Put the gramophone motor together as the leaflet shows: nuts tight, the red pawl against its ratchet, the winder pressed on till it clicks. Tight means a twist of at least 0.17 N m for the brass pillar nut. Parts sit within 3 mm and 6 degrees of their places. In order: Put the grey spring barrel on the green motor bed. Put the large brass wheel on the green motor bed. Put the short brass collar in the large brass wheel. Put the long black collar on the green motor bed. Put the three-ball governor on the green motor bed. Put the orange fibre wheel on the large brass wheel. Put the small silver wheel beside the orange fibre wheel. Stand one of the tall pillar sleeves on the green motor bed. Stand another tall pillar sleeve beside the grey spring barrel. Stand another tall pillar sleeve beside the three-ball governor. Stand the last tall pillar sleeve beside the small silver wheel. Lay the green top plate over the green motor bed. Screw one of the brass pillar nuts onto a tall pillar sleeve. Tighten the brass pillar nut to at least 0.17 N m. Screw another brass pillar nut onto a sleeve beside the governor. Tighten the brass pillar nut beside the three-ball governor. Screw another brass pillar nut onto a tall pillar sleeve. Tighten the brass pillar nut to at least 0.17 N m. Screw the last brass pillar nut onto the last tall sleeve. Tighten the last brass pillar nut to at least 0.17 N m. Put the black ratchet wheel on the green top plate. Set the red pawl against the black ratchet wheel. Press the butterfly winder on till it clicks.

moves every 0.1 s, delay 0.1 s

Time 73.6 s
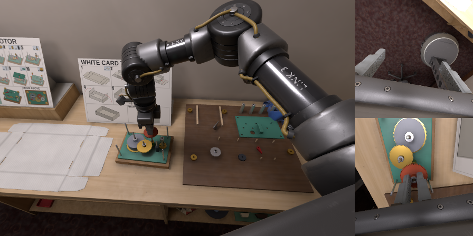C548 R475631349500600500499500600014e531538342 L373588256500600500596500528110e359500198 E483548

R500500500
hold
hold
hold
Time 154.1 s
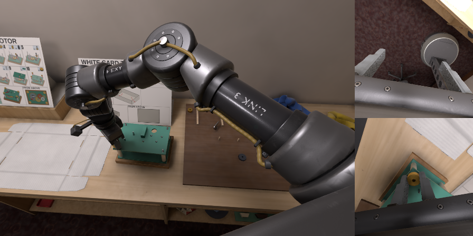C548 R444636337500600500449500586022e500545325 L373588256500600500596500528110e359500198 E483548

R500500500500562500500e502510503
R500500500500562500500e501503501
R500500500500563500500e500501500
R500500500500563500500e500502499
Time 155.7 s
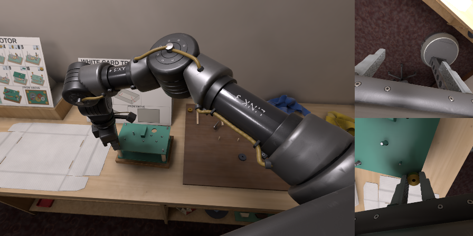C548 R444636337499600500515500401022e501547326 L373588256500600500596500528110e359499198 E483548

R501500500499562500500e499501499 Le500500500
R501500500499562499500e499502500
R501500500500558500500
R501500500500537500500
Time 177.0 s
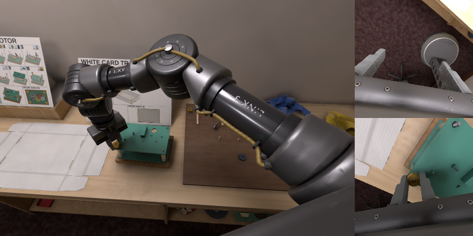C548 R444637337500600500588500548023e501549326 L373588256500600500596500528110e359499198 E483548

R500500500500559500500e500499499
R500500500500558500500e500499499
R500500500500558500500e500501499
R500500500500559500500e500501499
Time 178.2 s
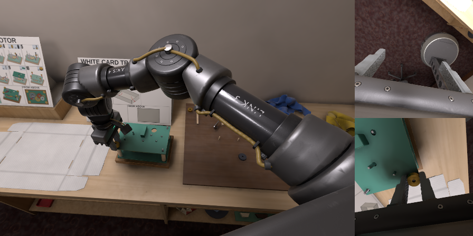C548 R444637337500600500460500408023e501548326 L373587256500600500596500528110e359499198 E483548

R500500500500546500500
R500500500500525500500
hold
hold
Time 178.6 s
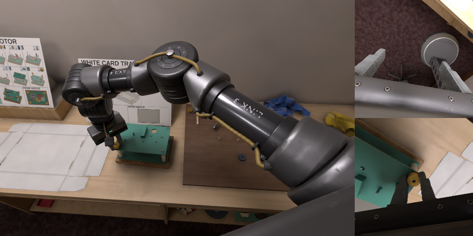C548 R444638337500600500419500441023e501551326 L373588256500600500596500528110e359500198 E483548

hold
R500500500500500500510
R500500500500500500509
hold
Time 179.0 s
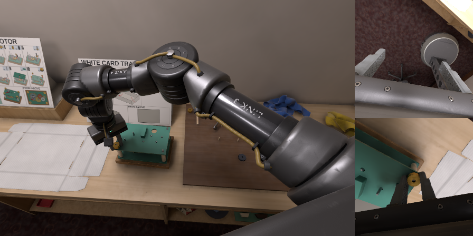C548 R444638337500600500419500441033e501551326 L373588256500600500596500528110e359500198 E483548

hold
R501500500500496500500
R501500500500476500500
R500499500500454500500
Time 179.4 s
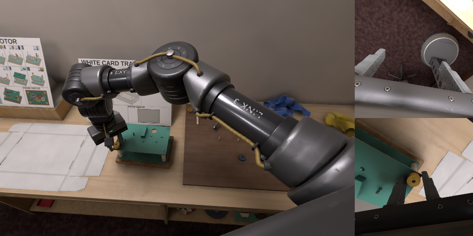C548 R444638337500600500427500432032e501551326 L373588256500600500596500528110e359500198 E483548

R500499499500442500500e498484498
R500499500500441500500
R501500500500441500500
R500500500500440500500
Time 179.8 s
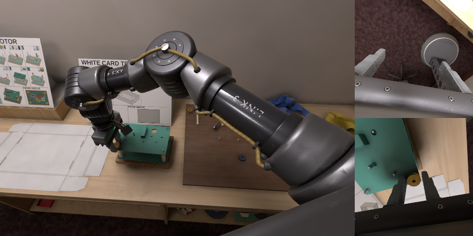C548 R444638337500600500501500400032e500545325 L373588256500600500596500528110e359500199 E483548

R500499500500440500500e498491497
R500499500500441500500e499495498
R501500500500440500500e500500500
R501500500500440500500e501500501
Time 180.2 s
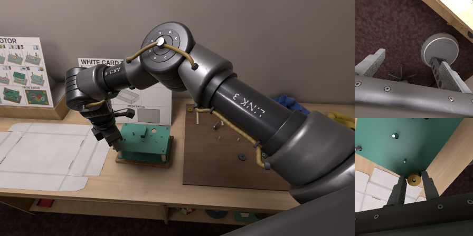C548 R444637337500600500576500435032e499542324 L373588256500600500596500528110e359499198 E483548

R500500500500440500500e500499500
R500500500500440500500e500501500
R500499500500440500500e500499500
R501500500500440500500e501500501
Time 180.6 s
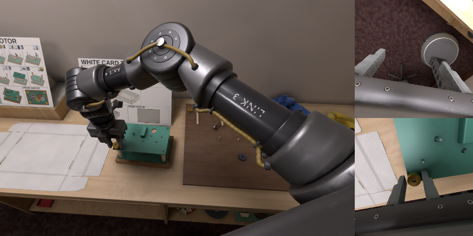C548 R444637337500600500599500514032e499542324 L373588256500600500596500528110e359499198 E483548

R501500500500441500500e501500501
R500500500500440500500e501501501
R500500501500440500500e500500500
R500500500500440500500e500500500
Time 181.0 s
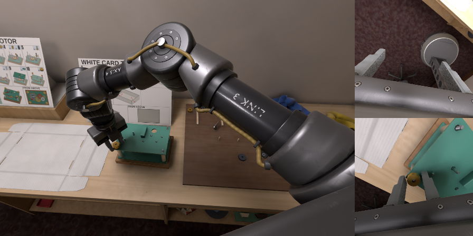C548 R444637337500600500556500583032e499542324 L373588256500600500596500528110e359499198 E483548

R500499500500440500500e500499500
R500499500500439500500e501500501
R500500500500440500500e501500501
R500500500499440500500e500500500
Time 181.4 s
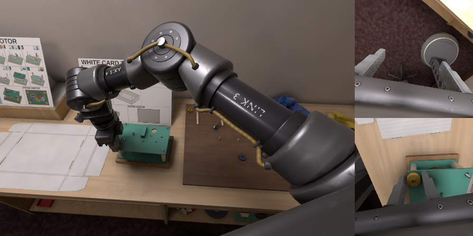C548 R444637337500600500474500597032e500542324 L373588256500600500596500528110e359499198 E483548

R500500500499440500500e500499500
R500500500500444500500e501496500
R501500499500463500500
hold
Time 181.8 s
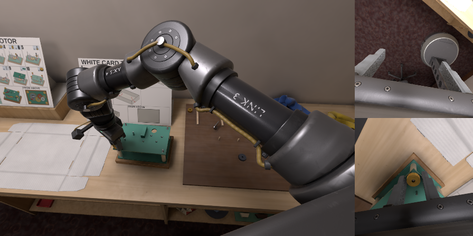C548 R444637337500600500416500555032e499541324 L373588256500600500596500528110e359499198 E483548

R500499500500497500500
hold
hold
R500500501500501500468
hold
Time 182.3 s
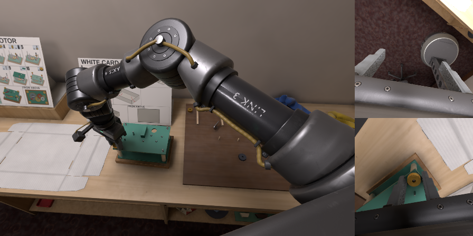C548 R444637337500600500415500553032e499540324 L373588256500600500596500528110e359499198 E483548

hold
hold
hold
hold
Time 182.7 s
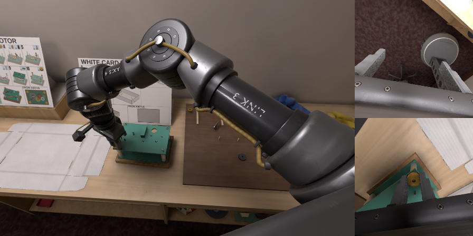C548 R444637337500600500415500553023e499540324 L373587256500600500596500528110e359499198 E483548

R500499500500511500500
R500499500500531500500
R500499500500547500500
R500499500500553500500
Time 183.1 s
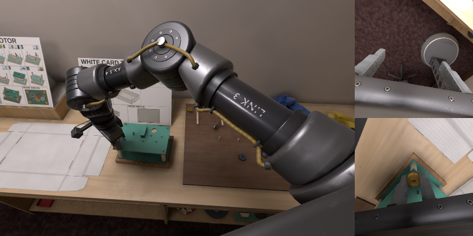C548 R444637337500600500440500580023e500543325 L373587256500600500596500528110e359499198 E483548

R500499500500554500500
R500499500500553500500
R500499500500553500500e502508503
R500499500500553500500e500501499
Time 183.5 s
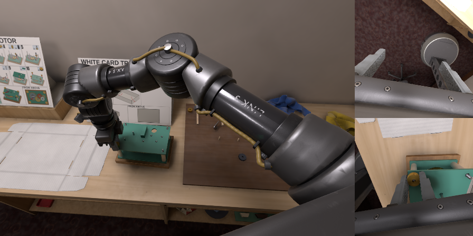C548 R444637337500600500512500599023e501548326 L373587256500600500596500528110e359499198 E483548

R500499500500553500500
R500499500500553500500e500500500
R500499500500553500500e499498499 Le500503499
R500499500500553500500e500497499
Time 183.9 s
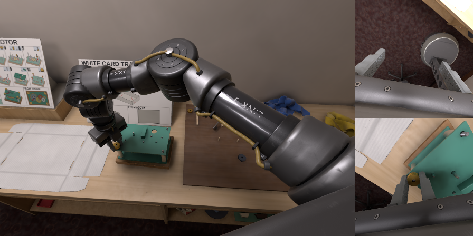C548 R444638337500600500576500564023e501549326 L373589256500600500596500528110e359500199 E483548

R500499500500554499500e498500499
R500499500500554499500e498500500
R500499500500554500500e500500499
R500499500500554500500e500500500
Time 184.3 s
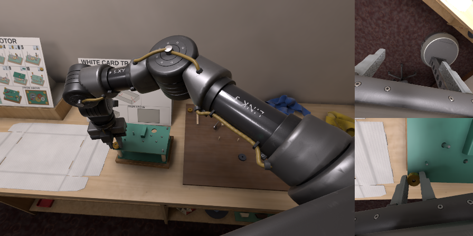C548 R444637337500600500600500494023e501548326 L373588256500600500596500528110e359500198 E483548

R500499500500549499500e499499499 Le500500500
R500499500500542499500
R500499500500534500500e500500500
R500499500500526500500 Le500499500
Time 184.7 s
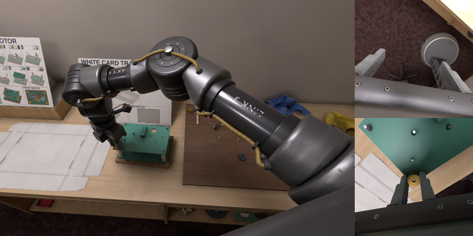C548 R444638337500600500578500438023e501550326 L373588256500600500596500528110e359500198 E483548

R500499500500520500500e500496500
R500499500500518500500
R500499500500518500500
R500499500500518500500e499496498
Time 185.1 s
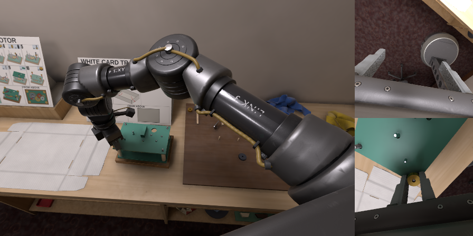C548 R444637337500600500558500418023e501548326 L373587256500600500596500528110e359499198 E483548

R500499500500518500500
R500499500500518500500
R500499500500518500500
R500499500500518500500
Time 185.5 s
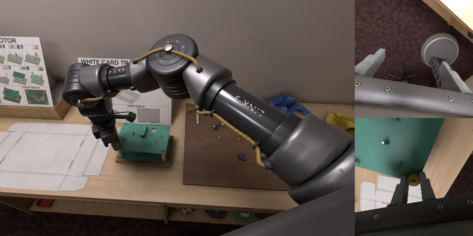C548 R444637337500600500535500407023e501548326 L373587256500600500596500528110e359499198 E483548

R500499500500519500500e499497499
R500499500500519500500
R500499500500516500500
R500499500500511500500
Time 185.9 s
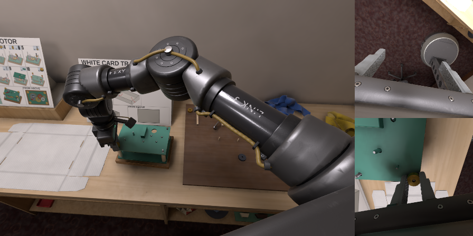C548 R444638337500600500511500401023e501549326 L373588256500600500596500528110e359500198 E483548

R501499500500508500500
R501499500500507500500
R501499500500506500500e500497499
R501499500500506500500
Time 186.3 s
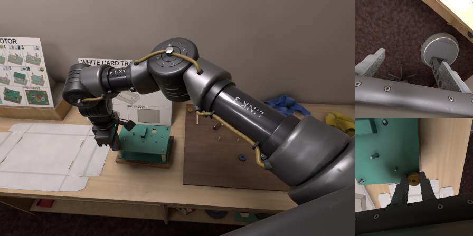C548 R444638337500600500501500400023e501549326 L373588256500600500596500528110e359500198 E483548

R500499500500506500500
R500499500499506500500
R500499500500506500500e499495498
R501499500500507500500
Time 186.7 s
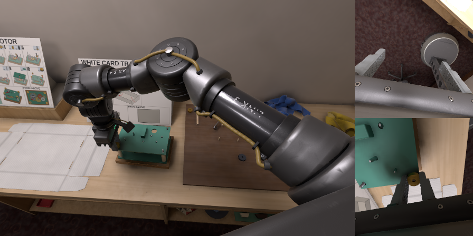C548 R444637337500600499493499400022e501548326 L373588256500600500596500528110e359500198 E483548

R501499500500507500500
R501499500500507500500
R500499500500506500500
R500499500500506500500
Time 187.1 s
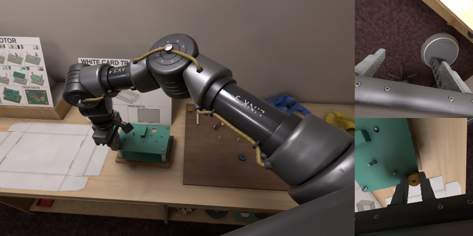C548 R444637337500600500485500401022e501548326 L373587256500600500596500528110e359499198 E483548

R500499500500507500500
R500499500500507500500
R500500500500500500500
hold
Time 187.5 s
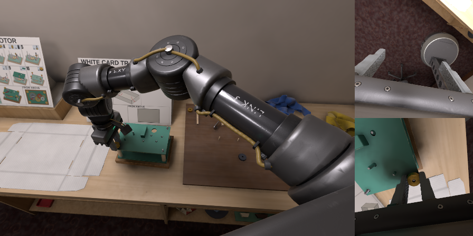C548 R444637337500600500479500402022e501548326 L373587256500600500596500528110e359499198 E483548

hold
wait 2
R501500500500499500515
hold
hold
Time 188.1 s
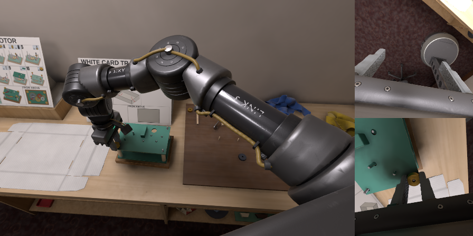C548 R444637337500600500480500402035e501548326 L373588256500600500596500528110e359499198 E483548

hold
hold
R500494500
R500486500
R509481500500496500500e511479507
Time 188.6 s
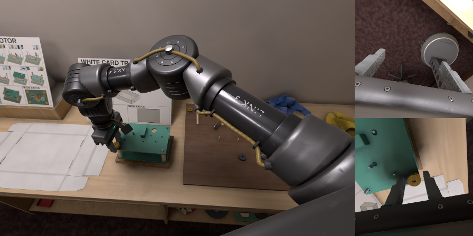C548 R444635337500600500481500402037e501547326 L373587256500600500596500528110e359499198 E483548

R524480500500491500500e525473516
R540483501500485500500e539474524
R551489502500481500500e548480527
R557494503499478500500
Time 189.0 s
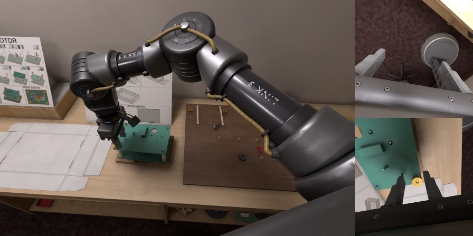C548 R455628337500600500496500400037e515537335 L373588256500600500596500528110e359499198 E483548

R558497502499477500500
R559499502500476500500
R558501501500477499500
R559502501499477499500e550490511
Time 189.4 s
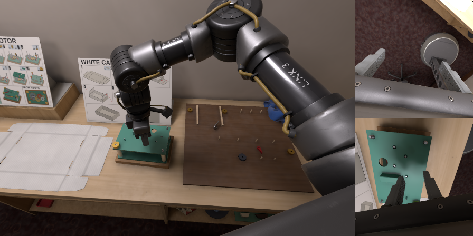C548 R478627338499600501528501404037e537533343 L373588256500600500596500528110e359499198 E483548

R559503502499477499500e550491508
R558503502500477500500
R558504502500477500500e555503505
R558504502500477500500e557505502
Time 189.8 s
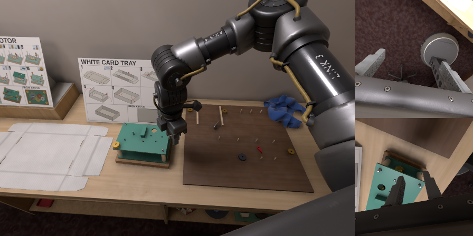C548 R502628338500600500558501418037e559531345 L373587256500600500596500528110e359499198 E483548

R558505502500477499500
R558506502500477499500
R558506502500477499500
R558507501499477500500
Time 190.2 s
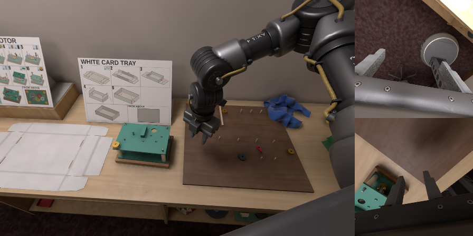C548 R526631339500600500581500441037e582533343 L373587256500600500596500528110e359499198 E483548

R557507502500478500500e556503483
R557507502500478500500
R557507502500477499500
R557508501500477499500
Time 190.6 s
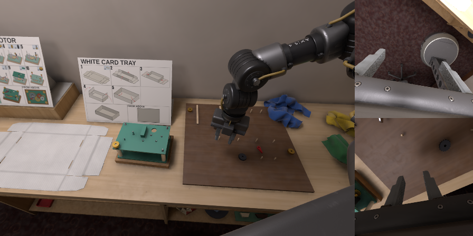C548 R549633340500600500595500470037e605535335 L373587256500600500596500528110e359499198 E483548

R557509502500477500500
R558509502500477500500
R558509502500477500500
R557510502500477500500
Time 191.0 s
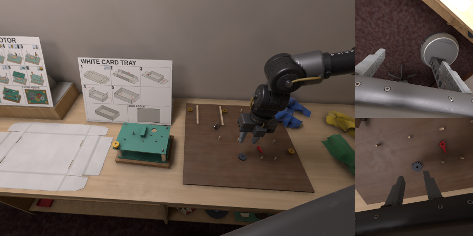C548 R573637340500600500600500502037e626541320 L373587256500600500596500528110e359499198 E483548

R556511502500477500500
R556512501501477499500
R557512502501477499500
R555513502500478499500
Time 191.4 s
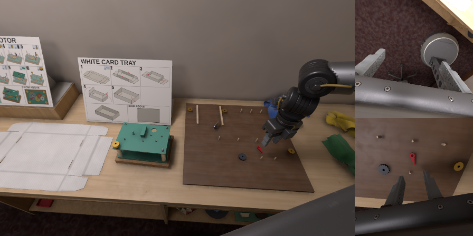C548 R596641341500600500594500534037e640547304 L373587256500600500596500528110e359499198 E483548

R553515502500478500500
R547516501500481500500
R536515501501486500500
R522514501501491499500
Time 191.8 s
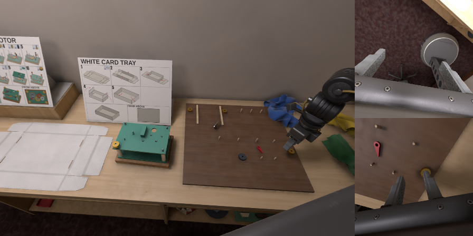C548 R616647341499600499581501558037e646552295 L373587256500600500596500528110e359499198 E483548

R510513500
R502508501
R499503501
hold
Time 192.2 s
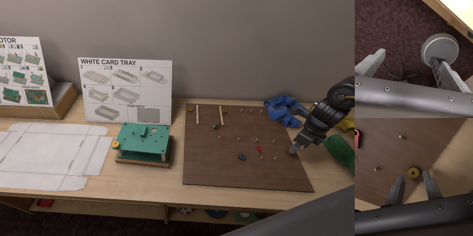C548 R621652341500600500578500563037e646552295 L373587256500600500596500528110e359499198 E483548

hold
R500501500
R500508500
R499516500
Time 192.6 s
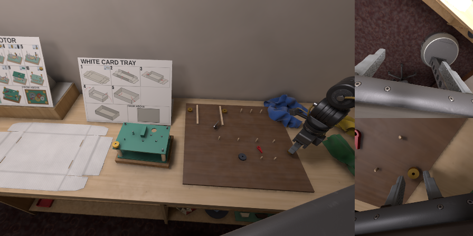C548 R621653341500600500578500563037e646553295 L373587256500600500596500528110e359499198 E483548

R499517499
R500514499e498506503
R500508500
hold
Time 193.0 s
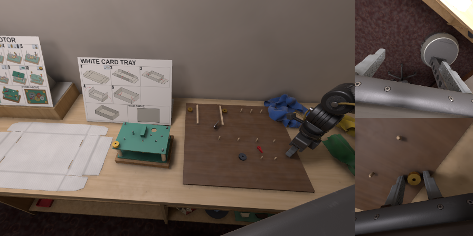C548 R620658341500600500578500563037e645553297 L373586256500600500596500528110e360499198 E483548

R500499500
hold
hold
R500500500500500500463
hold
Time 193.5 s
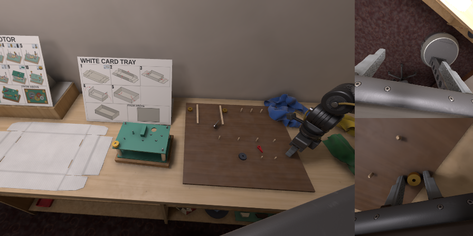C548 R620658341500600500578500563037e645553297 L373586256500600500596500528110e360499198 E483548

hold
hold
hold
hold
R499496500
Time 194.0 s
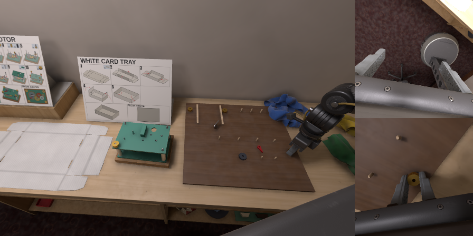C548 R620658341500600500578500563022e645553297 L373586256500600500596500528110e360499198 E483548

R499488500
R489480501500495500500
R471475504500487500500
R455474505499481500500e489495520 Le499500500
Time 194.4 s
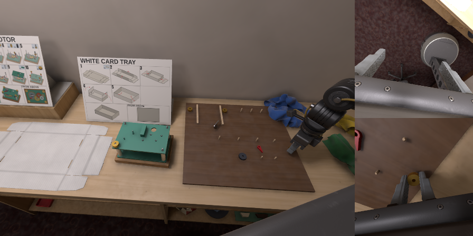C548 R615651342500600501573500569022e644552297 L372586256500600500596500528110e359499198 E483548

R448476507499478500500
R446480506499477500500
R445482507500476501500
R445484506500476501500e469487537
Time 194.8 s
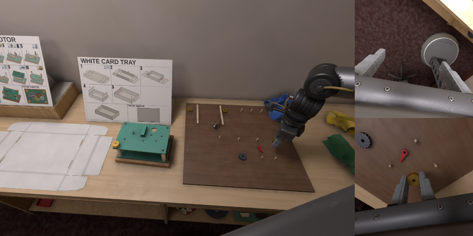C548 R594642344500600500547500588022e637550310 L373586256500600500596500528110e359499198 E483548

R445486506500477500500e466486538
R444486506500476500500e461487538
R444487506499476500500e459488536
R445488507499477501500e457488533
